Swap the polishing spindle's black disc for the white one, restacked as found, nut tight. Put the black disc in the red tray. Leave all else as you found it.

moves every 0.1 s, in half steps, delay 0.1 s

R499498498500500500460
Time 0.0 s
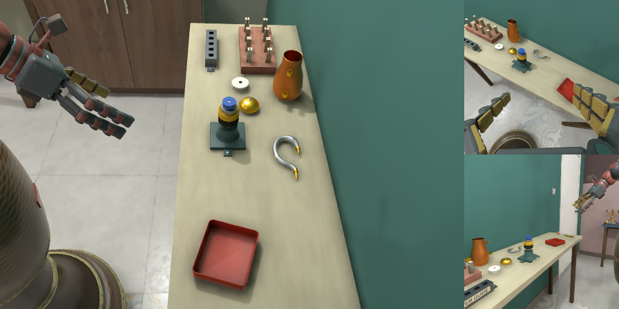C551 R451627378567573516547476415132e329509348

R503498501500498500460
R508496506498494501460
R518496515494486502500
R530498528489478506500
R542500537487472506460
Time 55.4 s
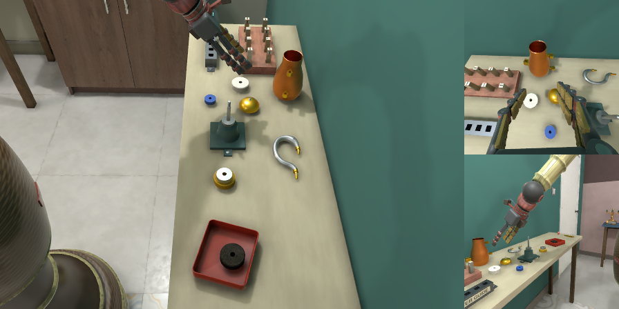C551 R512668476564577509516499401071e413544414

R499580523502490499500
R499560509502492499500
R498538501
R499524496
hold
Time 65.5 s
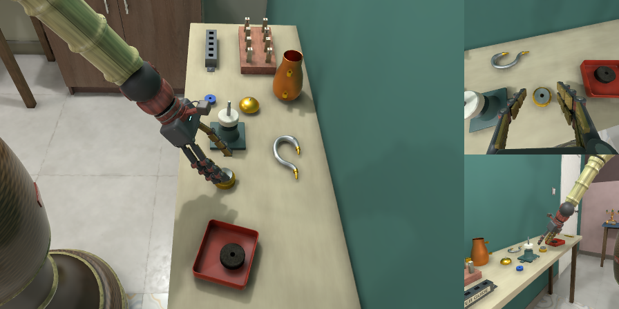C551 R501680390561578488481500402071e402542374

hold
hold
R498498501
hold
hold
hold
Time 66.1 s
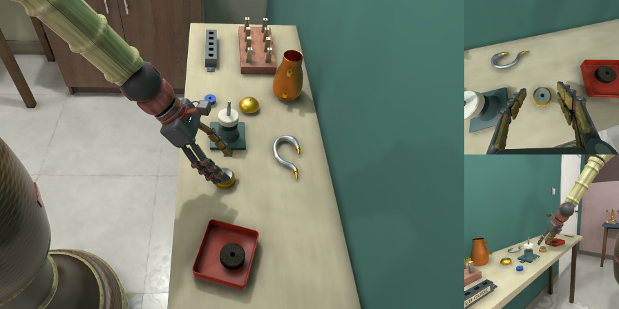C551 R501680390561578488481500402071e402542375

R499510496
R499524496
R497540497
R499544498
R497538499
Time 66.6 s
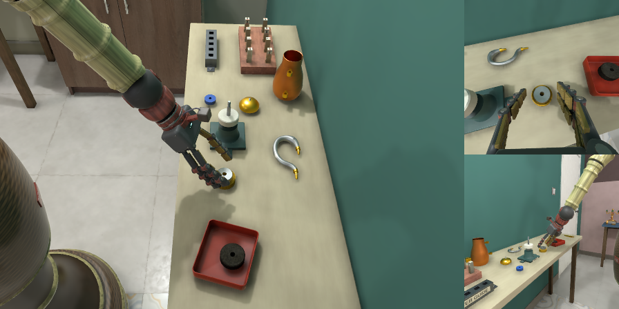C551 R501689390561578488481500402071e404548375

R497524499
hold
R499498498
hold
R499498498500500500475
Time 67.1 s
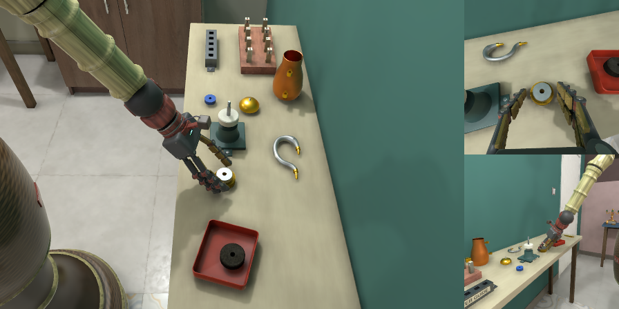C551 R501691390561578488481500402071e404551376

hold
hold
hold
hold
hold
hold
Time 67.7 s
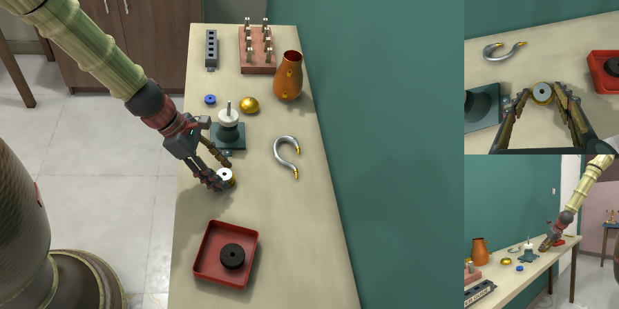C551 R501691390561578488481500402054e404551376

hold
hold
R497498497
hold
hold
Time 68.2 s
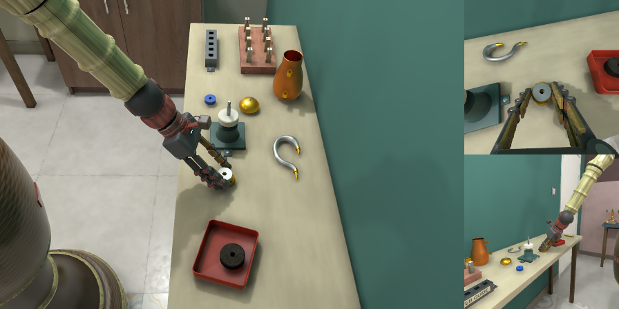C551 R501691390561578488481500402048e404551376

R499486498
R499470498
R501438504500496500500
R499414511500494500500
R500396525500490500500
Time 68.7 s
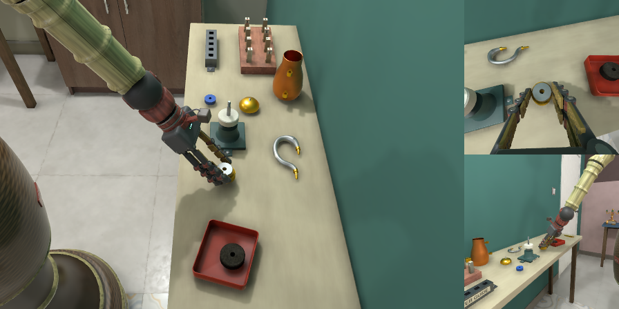C551 R501679392562578490484500401048e402543375

R501392540500490500500
R504396556499488498500
R505406570500488500500
R503418585500488500500
R505430595500488500500
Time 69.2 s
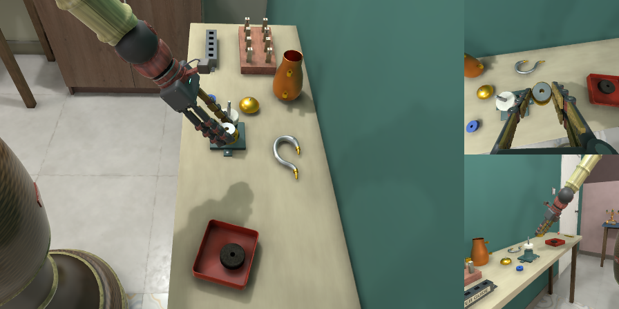C551 R502656408563578496494500400048e397525377

R502452599500488500500
R503470596500490500500
R500496576500492500500
R502514550502494499500
R500522519502496499500
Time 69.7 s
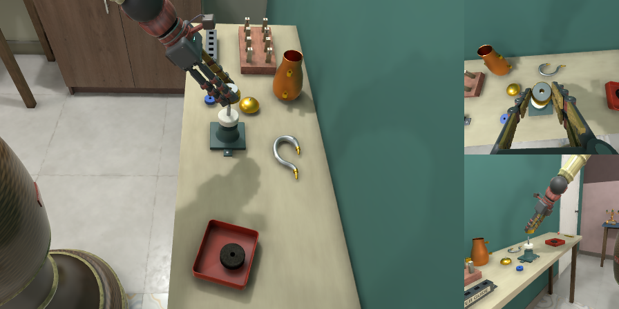C551 R503654428563578500501500400048e400523386

R499516503
hold
hold
R499496498
hold
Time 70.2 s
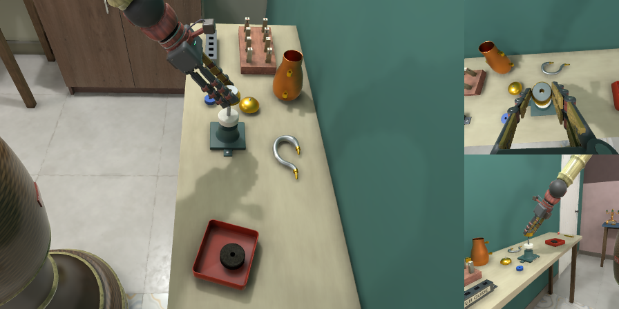C551 R503656428563578501501500400048e400525387

hold
R497500497
R497502497
R497506497
R499512496
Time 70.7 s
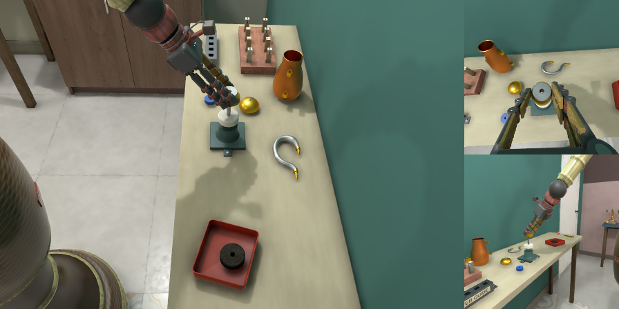C551 R503657428563578501501500400048e401526387

R499524496
R499534498
R497542499
R497540499
R497530499
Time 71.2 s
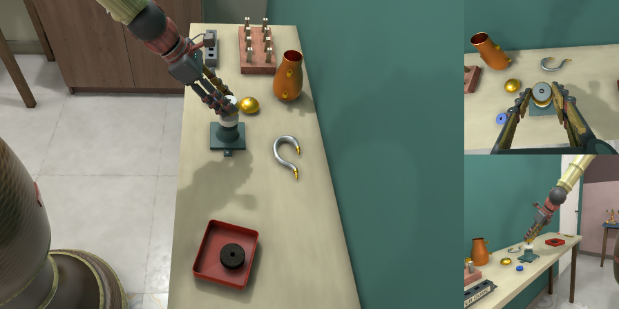C551 R503666428563578500501500400049e403532389

R499518498502500499522
hold
hold
R499498496
hold
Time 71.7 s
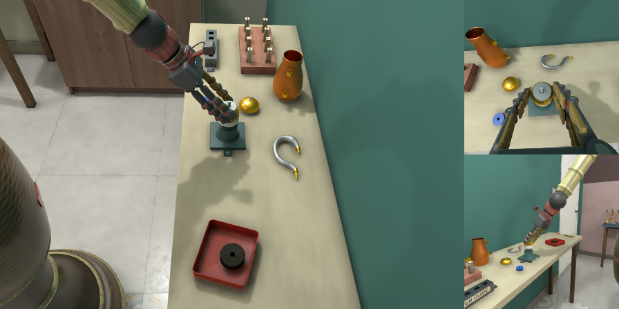C551 R503669428563578501501500400060e404535389

R499498496
hold
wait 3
R497486497500500500478
R497470499
R499444503499498504500
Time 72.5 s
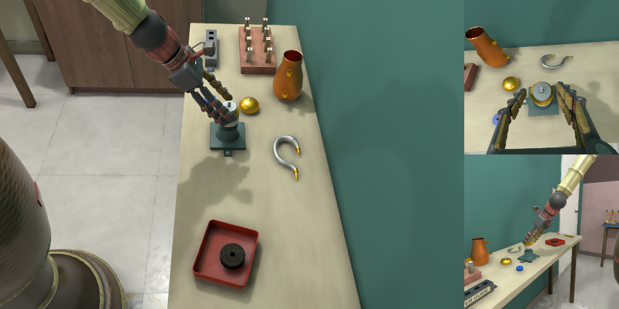C551 R502667428563578501501500400071e403533389

R496428508497496509500
R491430528496492518500
R482450553496488525500
R477482575494486532500
R472510585495484535500e541504554
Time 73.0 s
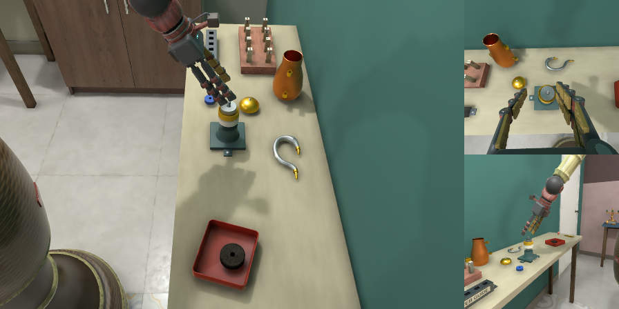C551 R500654435552585502508498400061e407518394

R472534585495484535500
R471546577495482535500
R472560566496482537500
R476570561496482537500
R481582549497484535500
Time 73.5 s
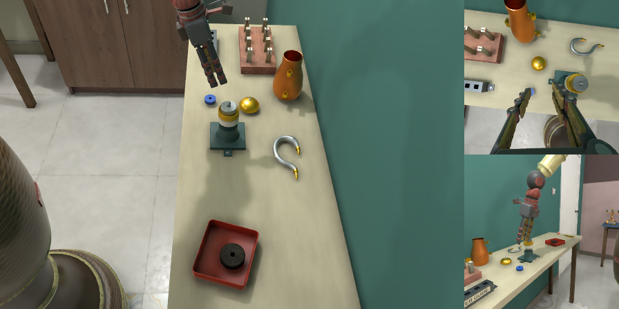C551 R494667456521598502523497403049e418529406

R485584537496484533500
R488574521498488526500
R492556509500490519500
R494536500499494511500
R497522497
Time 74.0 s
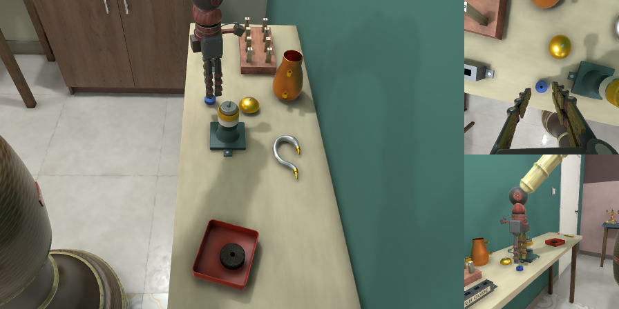C551 R491684462500600500533500406049e428545413

hold
R497502499
hold
hold
hold
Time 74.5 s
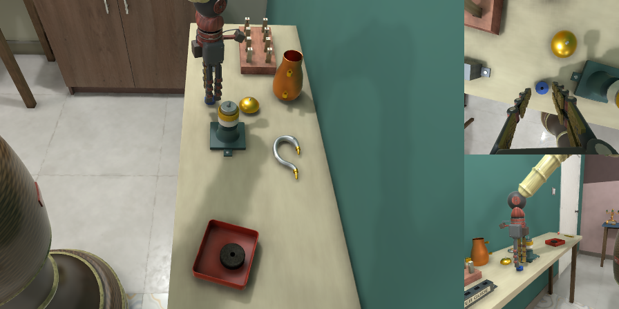C551 R491686462500600500533500406049e429546414

R499506496
R499514496
R499524496
R499526498
R499524496
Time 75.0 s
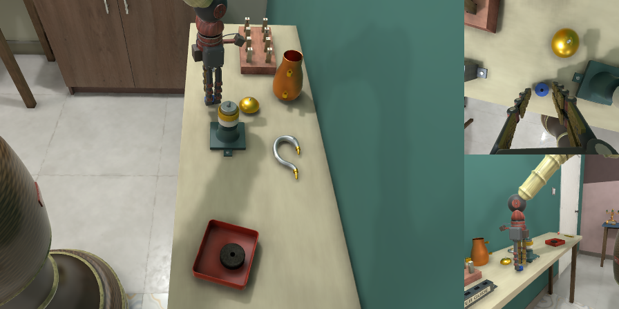C551 R491690462500600500533500406049e430549415

R499514496
R499502498
R499498498
R499496498500500500476
hold
hold
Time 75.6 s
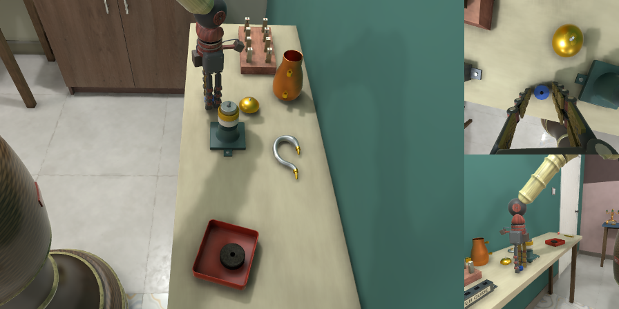C551 R491693462500600499533499406049e431551415

hold
hold
hold
hold
hold
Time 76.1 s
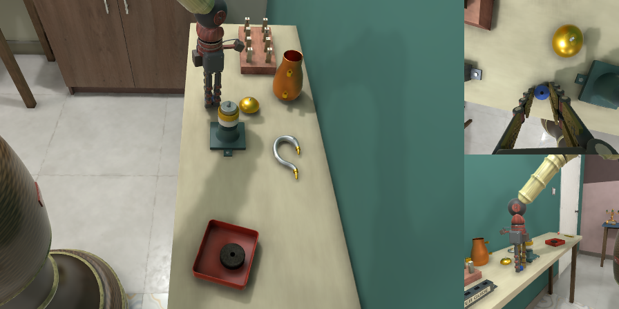C551 R491693462500600499533499406034e431551415

hold
hold
hold
hold
hold
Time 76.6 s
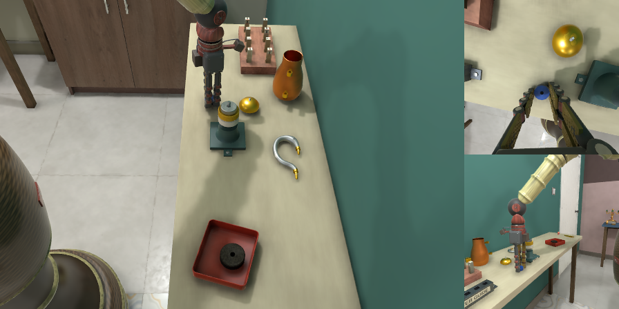C551 R491693462500600499533499406033e431551415

hold
R499484498502500499490
R499468496
R502440493500502500500
R503420484500504500500
R509402472500506500500
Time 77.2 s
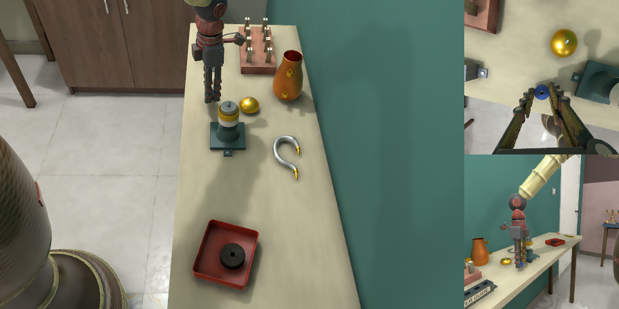C551 R492681461501600500532500405033e428544412

R514398455501508502500
R522400440499508503500
R527410430499508503500
R531422418498508501500
R533434411500508500500
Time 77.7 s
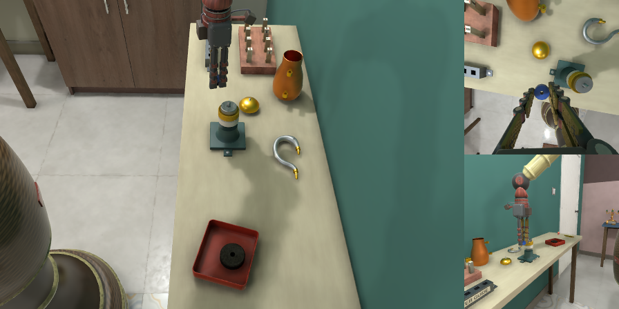C551 R498659444500600500525500403033e425530400

R535448408500508500500
R531466411498506501500
R525490430498504501500
R516512454
R507522477
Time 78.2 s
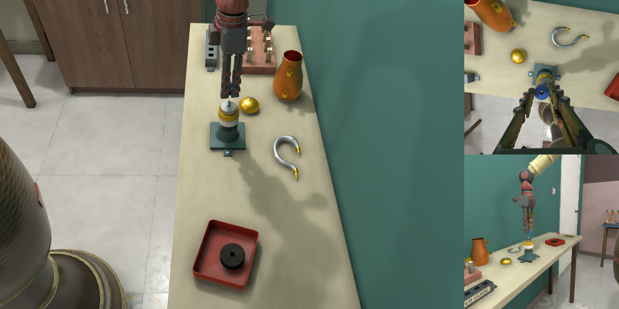C551 R505656427499600500521500402033e426526390

R501518491499502498500
hold
hold
R497496499
hold
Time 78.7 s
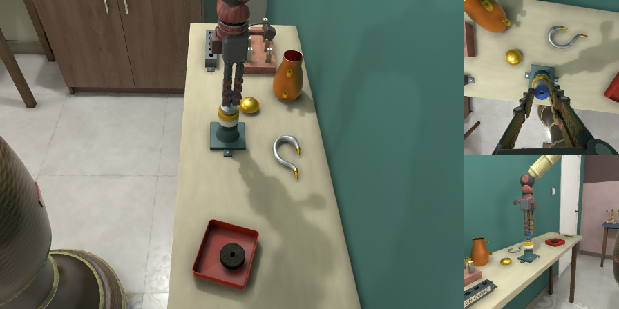C551 R505657427500600500520500402033e427527390

hold
R499498498
R499500496
R499504496
R499506496
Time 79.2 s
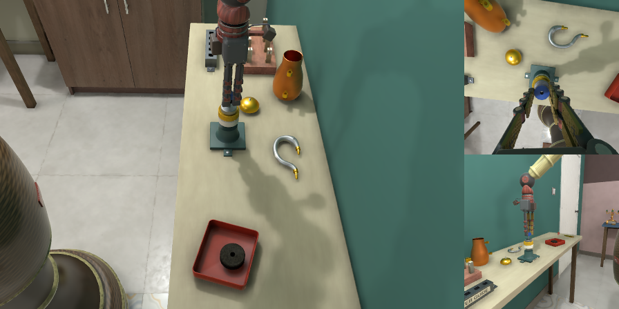C551 R505658427500600500520500402033e427527390

R499506498
R499506498
R497506499
R497506497
R499506498
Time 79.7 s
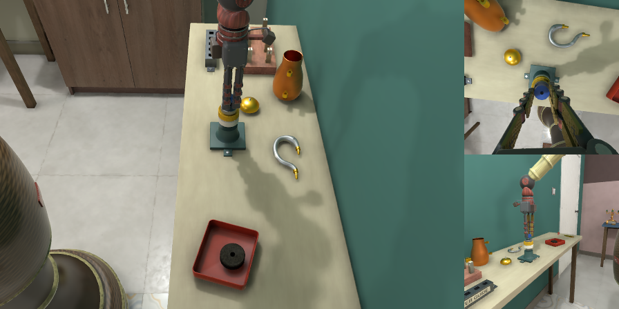C551 R505661427500600500520500402033e428528390

R499506498
R499506498
hold
hold
R499500496500546500500
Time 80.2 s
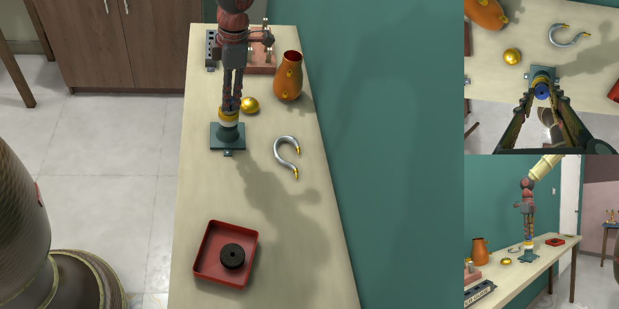C551 R505662427500600500519500402033e429529391

R499500498500592500500
R499500496500618500500
R499500496500620500500
R499500496500620500500
R499500496500622500500
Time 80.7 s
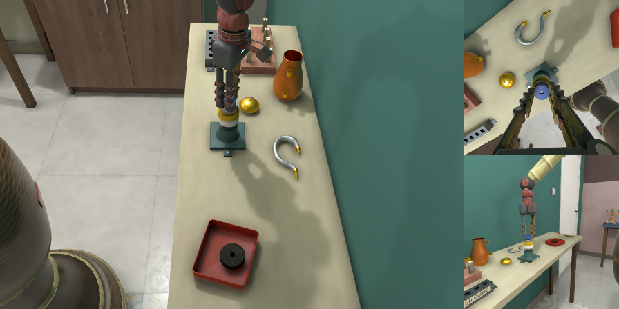C551 R505662427500600500428500431033e429529391

R499500496500622500500
R499500496498622501500
R499500496498620501500
R499500496500620500500
R497500497501622502500
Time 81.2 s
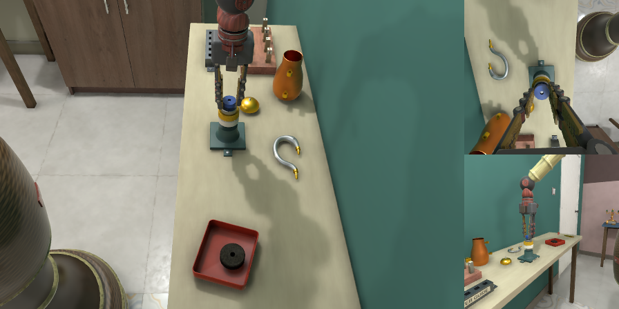C551 R505662427501600500401501517033e428529391

R497500497499622503500
R497500497499622503500
R497500497501620502500
R497502497501620502500
R497502497501620502500
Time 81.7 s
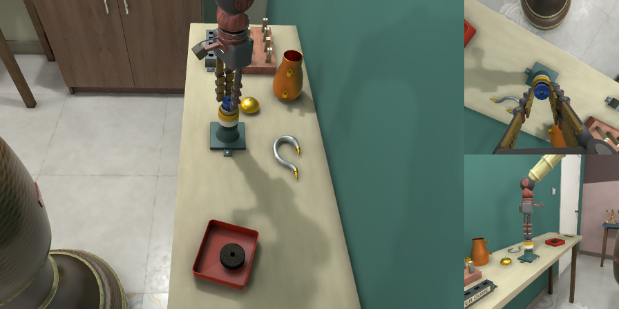C551 R505662427501600500474500597033e428529391

R497502497501622502500
R497502499501622502500
R497502499501622502500
R497502499501620502500
R497502499501620502500
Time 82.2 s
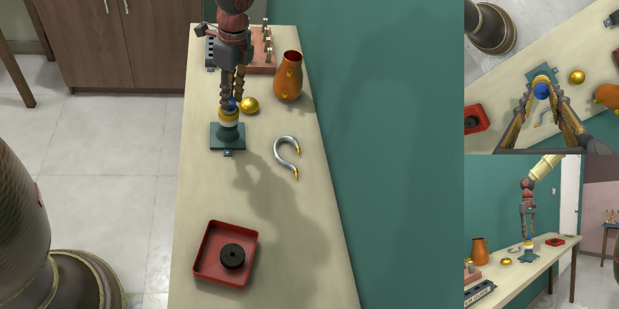C551 R505662427501600500570500571033e428530391

R497502499501620502500
R497502499501622502500
R497502499501622502500
R499502498501622502500
R499502498501620502500
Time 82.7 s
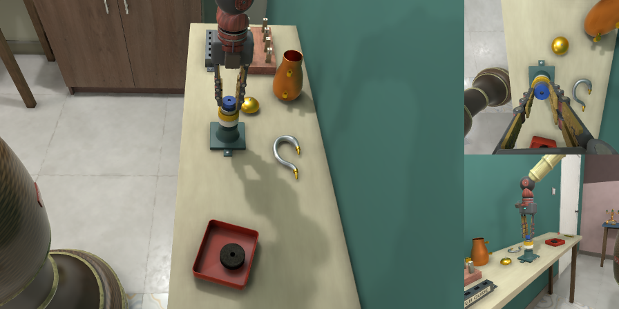C551 R505662427501600500597499475033e428530391

R499502498501620502500
R499502498501614502510
R499502498501576502500
hold
hold
